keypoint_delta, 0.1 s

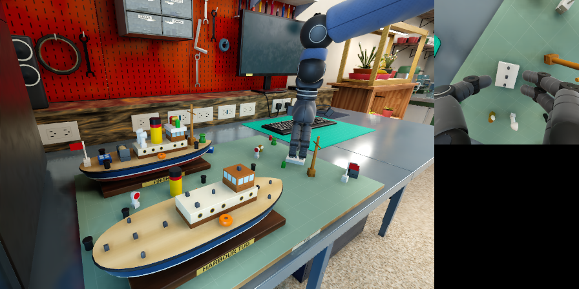R 279 277 662, 0 100 0, -34 0 -94, 56, tips 0 -40 165, 15 39 167, -15 39 167. Camera 1174, 1 36 93, 100 -3 0

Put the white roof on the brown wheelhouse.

R500521500502499504499499496t500499501i500500500m500500500
